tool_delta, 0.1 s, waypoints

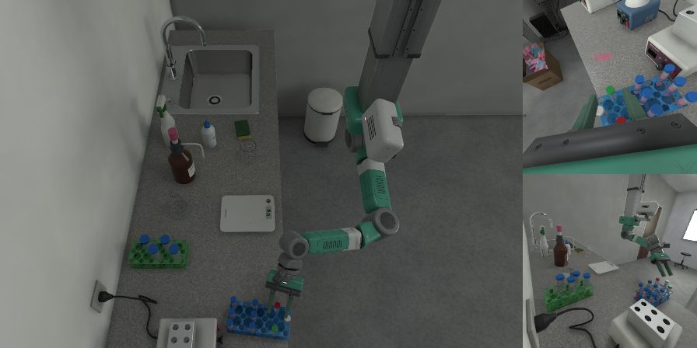R 52 1269 346, -22 65 -73, -96 0 28, 45. Base. Camera 2329, 0 82 57, 100 0 0

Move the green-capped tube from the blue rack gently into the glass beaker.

R495498516499500500500 B500500500
